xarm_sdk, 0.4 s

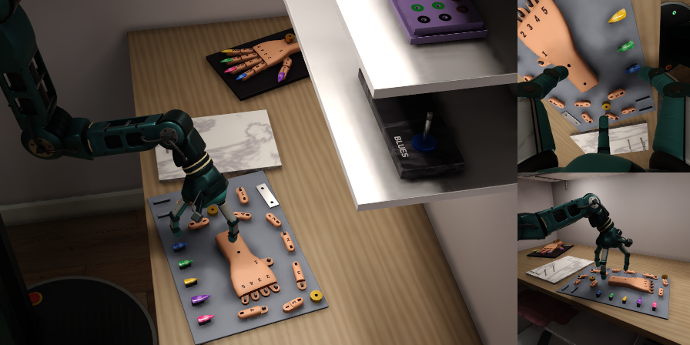R 416 -131 96, 1 1 -100, -69 72 0, 116, tips 0 -67 153, 56 33 153, -57 33 153. Base. Camera 336 -1238 1389, 12 69 -72, 99 -16 0
arm.set_servo_cartesian([415.5, -131.3, 96.1, 179.9, 0.5, -136.1])
arm.set_gripper_position(665)
arm.move_thumb(0.0, -66.9, 152.8)
arm.move_index(56.5, 32.6, 152.8)
arm.move_middle(-57.3, 33.1, 153.0)
base.move(0.0, 0.0, 0.0)

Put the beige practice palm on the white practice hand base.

arm.set_servo_cartesian([457.3, -184.4, 95.1, 180.1, 0.2, -151.2])
arm.set_gripper_position(537)
arm.move_thumb(0.0, -56.4, 152.8)
arm.move_index(46.5, 26.6, 152.7)
arm.move_middle(-46.0, 26.5, 153.0)
base.move(0.2, 0.0, 0.0)
